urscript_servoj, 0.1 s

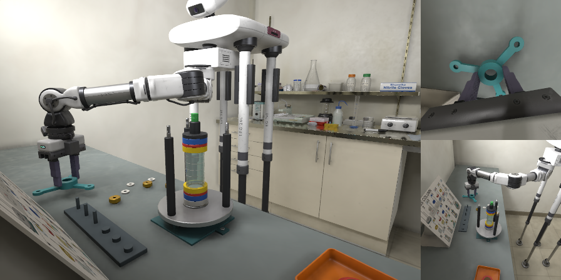R joints -42 94 97 85 86 83 28, 817 -5 50, 0 -1 -100, -94 -33 0, 48. Torso joints 675. Base. Camera 1073 735 302, -76 -62 -20, -63 78 0
servoj([-0.7332, 1.6339, 1.6960, 1.4914, 1.4938, 1.4470, 0.4820])
rq_move(145)
set_torso([0.675])
set_base([0.000, 0.000, 0.0000])

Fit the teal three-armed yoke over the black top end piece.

servoj([-0.7551, 1.7115, 1.6285, 1.4987, 1.4224, 1.5204, 0.4956])
rq_move(163)
